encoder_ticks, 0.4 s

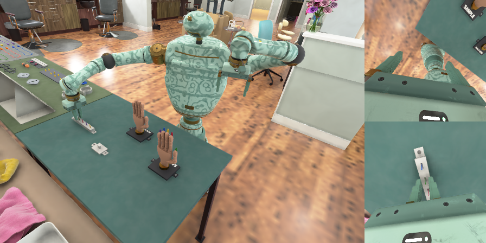R joints 61 73 -60 68 112 -99 -44, 450 -593 41, 0 0 -100, -92 38 0, 18. L joints 140 49 -104 112 164 -121 103, 391 223 343, 0 1 -100, 0 -100 -1, 110. Torso joints 330. Base. Camera 1256 188 749, -80 -16 -58, -25 97 7
2744,2874,1371,2827,3323,925,1549,18,3643,2609,866,3326,3916,668,3225,110,330,0,0,2048

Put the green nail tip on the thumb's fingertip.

2743,2874,1371,2826,3323,926,1548,0,3643,2609,866,3326,3916,668,3225,110,330,0,0,2048
